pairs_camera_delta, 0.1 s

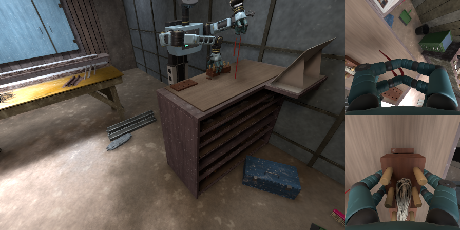R 338 -360 1262, 7 82 57, -56 -44 71, 64, tips 18 -39 131, 19 41 131, -19 41 131, -19 -39 131. L 450 -513 1014, 18 98 9, -18 12 -97, 0, tips 19 3 110, 19 -6 110, -19 -5 109, -19 5 109. Base. Camera 1403, -8 -82 -57

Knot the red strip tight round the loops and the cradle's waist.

R: position x=-15 y=-11 z=-18 rotation rx=+0.1 ry=+0.1 rz=-0.2 grip=-15 thumb thumb_x=+0 thumb_y=+31 thumb_z=-8 index index_x=+0 index_y=-49 index_z=-17 middle middle_x=+0 middle_y=-48 middle_z=-17 ring ring_x=+0 ring_y=+48 ring_z=-18 | L: position x=+0 y=+0 z=+0 thumb thumb_x=+0 thumb_y=-14 thumb_z=-14 index index_x=+0 index_y=+20 index_z=-22 middle middle_x=+0 middle_y=+20 middle_z=-21 ring ring_x=+0 ring_y=-20 ring_z=-21 | base forward=+0 left=+0 turn_left=+0.0
